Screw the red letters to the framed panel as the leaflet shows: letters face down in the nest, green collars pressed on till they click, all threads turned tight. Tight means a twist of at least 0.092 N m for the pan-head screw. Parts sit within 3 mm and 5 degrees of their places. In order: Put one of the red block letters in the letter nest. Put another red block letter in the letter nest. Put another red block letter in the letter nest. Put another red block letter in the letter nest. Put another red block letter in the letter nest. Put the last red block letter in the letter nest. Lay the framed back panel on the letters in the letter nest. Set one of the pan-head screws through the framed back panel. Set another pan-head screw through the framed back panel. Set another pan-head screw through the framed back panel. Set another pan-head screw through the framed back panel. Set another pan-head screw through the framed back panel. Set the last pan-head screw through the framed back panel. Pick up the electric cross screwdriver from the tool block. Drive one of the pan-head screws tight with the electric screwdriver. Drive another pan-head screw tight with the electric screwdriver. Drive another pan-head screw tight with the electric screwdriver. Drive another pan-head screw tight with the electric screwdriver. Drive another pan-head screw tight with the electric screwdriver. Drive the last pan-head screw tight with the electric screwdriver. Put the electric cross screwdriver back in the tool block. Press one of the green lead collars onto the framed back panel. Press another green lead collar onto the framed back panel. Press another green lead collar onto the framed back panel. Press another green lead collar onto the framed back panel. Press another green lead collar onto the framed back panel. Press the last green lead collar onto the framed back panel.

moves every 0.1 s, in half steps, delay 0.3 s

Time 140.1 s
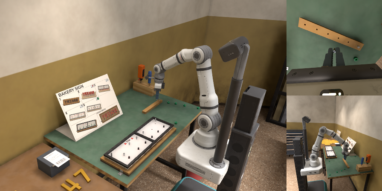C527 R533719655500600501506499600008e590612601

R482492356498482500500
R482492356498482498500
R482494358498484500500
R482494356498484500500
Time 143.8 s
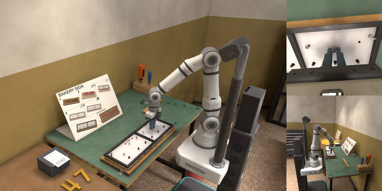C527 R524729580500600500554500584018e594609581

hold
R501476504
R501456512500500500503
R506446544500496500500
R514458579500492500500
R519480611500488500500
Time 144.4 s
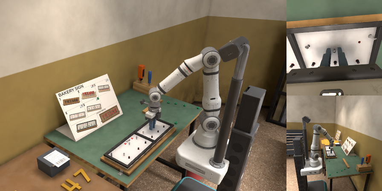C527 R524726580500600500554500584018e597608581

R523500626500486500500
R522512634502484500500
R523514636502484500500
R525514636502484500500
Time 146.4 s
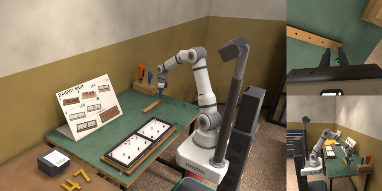C527 R541728687500600499516501599021e585620621

R498512500
R496522499502500500500
R496528499
R498520500
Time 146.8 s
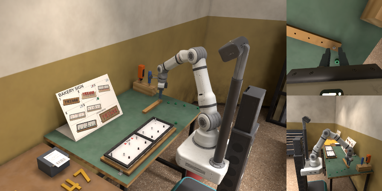C527 R541729687500600499516501599021e585620621

R500512500
hold
hold
R502500500500500500479
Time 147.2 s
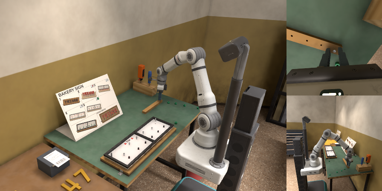C527 R541733687500600500516500599021e583621623

hold
hold
hold
hold
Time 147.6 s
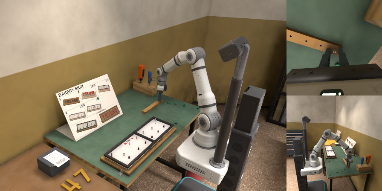C527 R541733687500600500516500599015e583621623

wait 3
R500478498
R498454492
R495434468500496500500
R490432439500492500500
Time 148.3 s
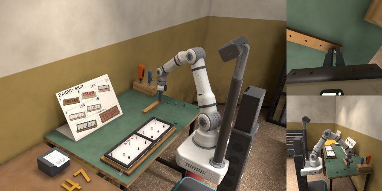C527 R541732686500600500516500599008e583621622

R486448403500488500500
R485472380498484500500
R482488369498482500500
R482492367498482500500
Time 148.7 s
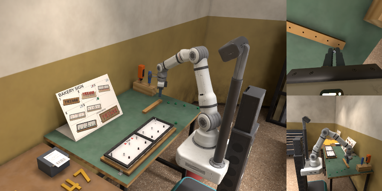C527 R540721678500600501512499599008e588615610

R482492365498482500500
R482492365498482500500
R480492367498482500500
R480492367498482500500
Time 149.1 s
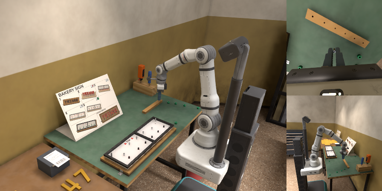C527 R536718652500600501500499600008e595610595

R482494365498482498500
R482494365498482498500
R483494371498484500500
R484500383496484501500
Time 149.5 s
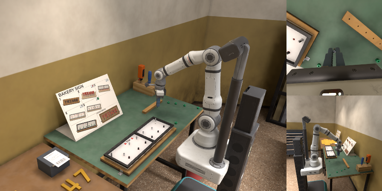C527 R533716626500600501488499599008e602608585

R487522417496488501500
R491544453
R496552482498498500500
R499544494
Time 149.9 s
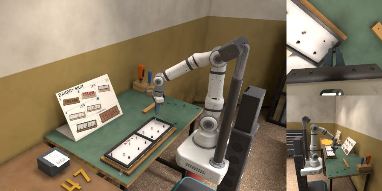C527 R530716601500600500476500597008e606608582

R500526498
hold
hold
hold
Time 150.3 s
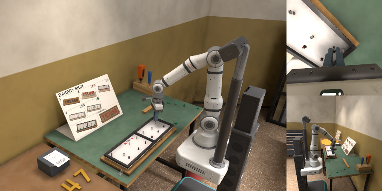C527 R529725597500600499475501597008e600608583

hold
R500502500
R502506502
R504508501
R502510502
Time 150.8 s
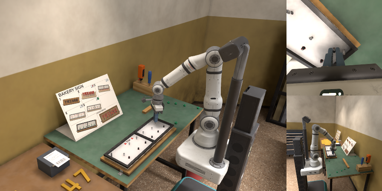C527 R529726597500600499475501597008e600608583

R500510500
R500510500
hold
R500506500
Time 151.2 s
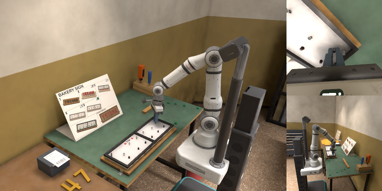C527 R530728597500600499475501597008e599608583

R500504500
R500502500
R500502500500524500500
R500502500500568500500
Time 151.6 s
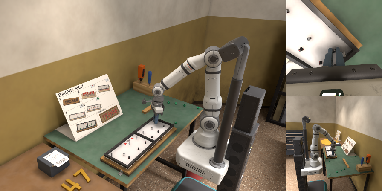C527 R530729597500600499475501597008e598608583

R500502500500604500500
R500502500500620500500
R500502500500596498500
R500502500500552500500
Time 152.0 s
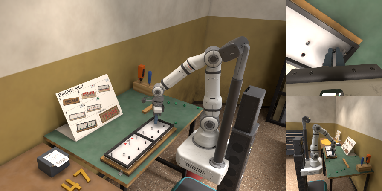C527 R530729597500600500524500597008e599608583

R500502500500516500510
hold
hold
hold
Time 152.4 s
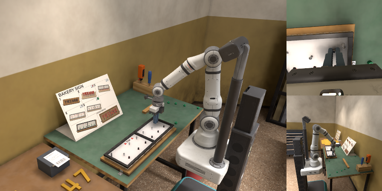C527 R530729597500600500554500584014e598608583

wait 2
R500498500
R500490500e500490500
R500478500e498478500
R500466500e498466500
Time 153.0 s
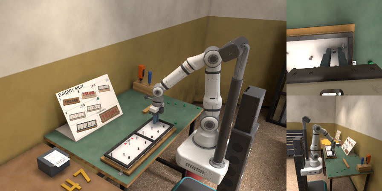C527 R530729597500600500554500584018e598608583

R500458500e500460500
R500450500e504456499
R500444500e508454498
R500448500e504454499
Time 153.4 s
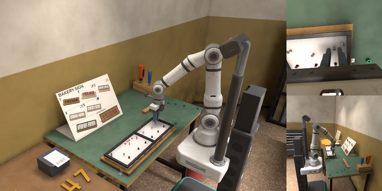C527 R530723597500600500554500584018e599602583

R500454500e500454500
R500456500e498454500
R500454500e498454500
R500454500e500454500
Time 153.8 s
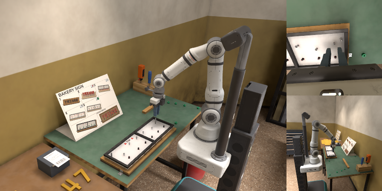C527 R530711597500600500554500584018e600593583

R500454500e500456500
R500456500e500456500
R500456500e500456500
R500458500e498456500
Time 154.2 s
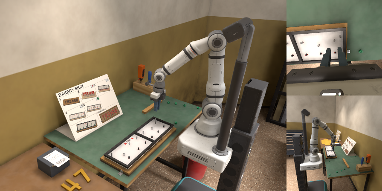C527 R530703597500600500554500584018e600584583

R500458500e498456500
R500456500e498456500
R500454500e500456500
R500456500e500456500
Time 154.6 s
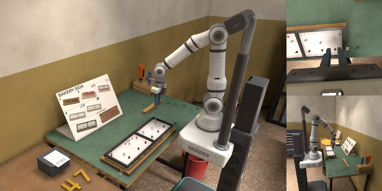C527 R530694597500600500554500584018e599575583

R500458500e498456500
R500456500e498456500
R500454500e500454500
R500458500e496454501
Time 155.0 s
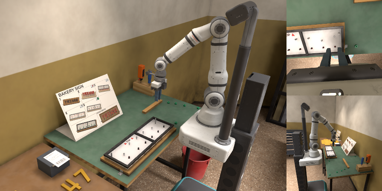C527 R530685597500600500554500584018e599566583

R500468500e490456502
R500480500e490470502
hold
hold
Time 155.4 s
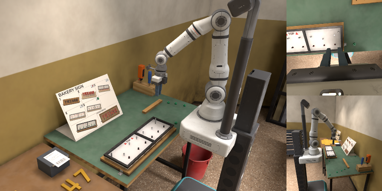C527 R530677597500600500554500584018e599557583

hold
R500498500
hold
hold
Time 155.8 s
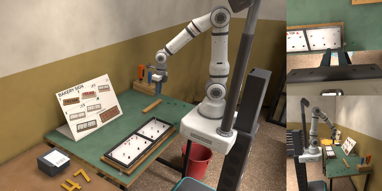C527 R530676597500600500554500584018e598555583

R500486502
R500464508500500500540
R493454534500500500540
R487460571500500500540
R479476605500502500537
R475490625
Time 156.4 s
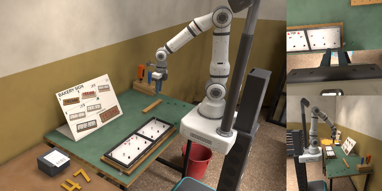C527 R529671599500600500554500584027e601555583

R477498632
R475500635
R475502635
R476502637
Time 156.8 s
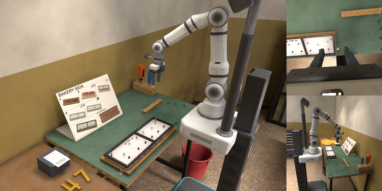C527 R524668626500600499555501584064e594556589

R474502637
R474500637
R473500635
R475500635
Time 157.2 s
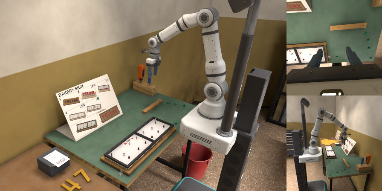C527 R519668653500600499555501584064e583561602

R475502635
R476502637
R476502637
R475502635
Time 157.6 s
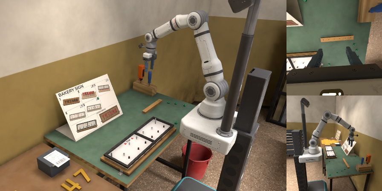C527 R514668680500600499555501584064e574569617

R473502635
R473502635
R477502624
R479502607
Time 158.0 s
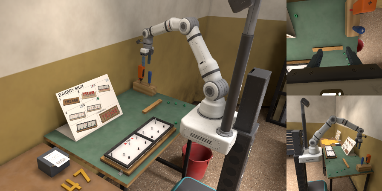C527 R509668703500600499555501584064e566583635

R481500595
R485518577
R491548561500500500500
R492562539
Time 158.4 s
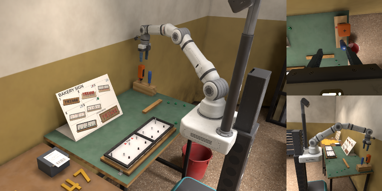C527 R505668726500600499555501584064e560604651

R493556522
R496534509
R498514502
hold
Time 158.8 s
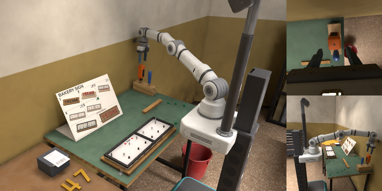C527 R503678735500600499555501584064e557623659

hold
hold
R500518500
R500538500502500500500
R500556500
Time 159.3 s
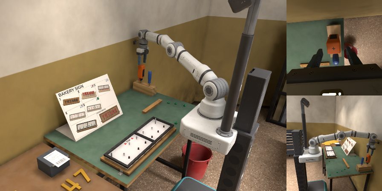C527 R503680735500600499555501584064e556624660

R500558500
R500562500
R500560500
R500552500
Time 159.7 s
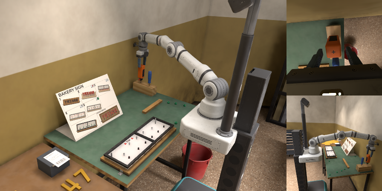C527 R503688735500600500555500584064e556624660

R500540498
R500522500
hold
R502500500
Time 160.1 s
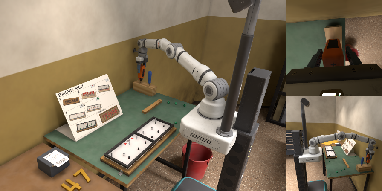C527 R503699735500600500555500584064e556627660

R502498500500500500460
R500498500500500500460
R500500500500500500460
R500500498500500500460
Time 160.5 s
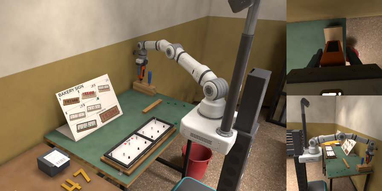C527 R503701735500600500555500584064e556627660

R500500500500500500460
R500500500500500500490
R500500500500500500490
R502500500500500500490
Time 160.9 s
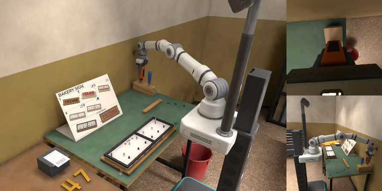C527 R503701735500600500555500584042e556627660

hold
hold
R500500500
hold
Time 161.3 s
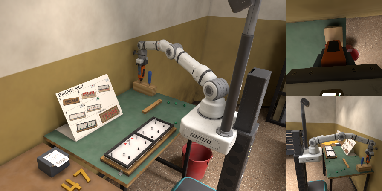C527 R503701735500600500555500584042e556627660

hold
hold
R500476500
R500454500
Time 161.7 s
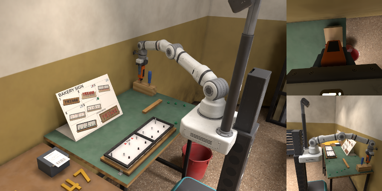C527 R503701735500600500555500584042e556627660

R500430500
R502424498
R502422498
R501424494
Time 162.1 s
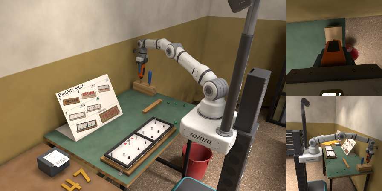C527 R503694735500600500555500584042e556625660

R502424475
R503428452
R507450423
R510478399
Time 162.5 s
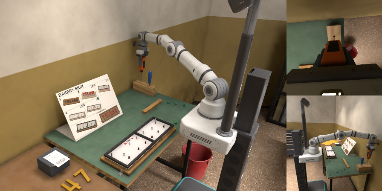C527 R503678733500600500555500584042e557619658

R512498382
R511502370
R514506362
R517506357
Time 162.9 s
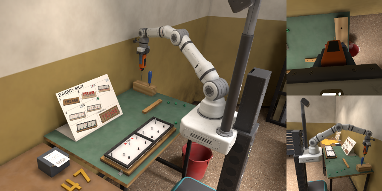C527 R504674716500600500555500584042e561595644

R519506358
R521506360
R524506361
R526506361
